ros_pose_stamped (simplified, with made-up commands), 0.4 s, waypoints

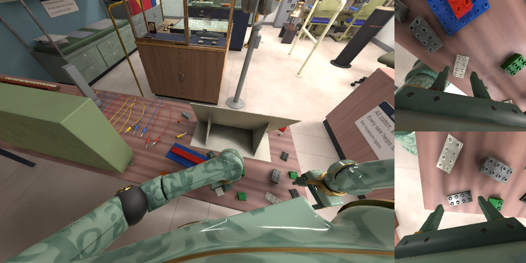R 150 -456 45, 0 0 -100, 99 -13 0, 81. L 259 -145 43, -1 0 -100, 8 -100 0, 49. Base. Camera 124 -17 614, 60 -14 -79, -23 -97 0
right_pose: {position: {x: 0.1502, y: -0.4556, z: 0.0448}, orientation: {x: 0.751, y: 0.661, z: 0.002, w: 0.001}}
right_gripper: {position: 0.0812}
left_pose: {position: {x: 0.2586, y: -0.1447, z: 0.0430}, orientation: {x: -0.999, y: -0.039, z: 0.004, w: 0.002}}
left_gripper: {position: 0.0492}
base: {forward: 0.0000, left: 0.0000, turn_left: 0.000}

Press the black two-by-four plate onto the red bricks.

right_pose: {position: {x: 0.1496, y: -0.4545, z: 0.0314}, orientation: {x: 0.748, y: 0.664, z: 0.002, w: 0.001}}
left_pose: {position: {x: 0.2601, y: -0.1442, z: 0.0307}, orientation: {x: -0.999, y: -0.039, z: 0.004, w: 0.002}}
base: {forward: 0.0000, left: -0.0001, turn_left: 0.000}
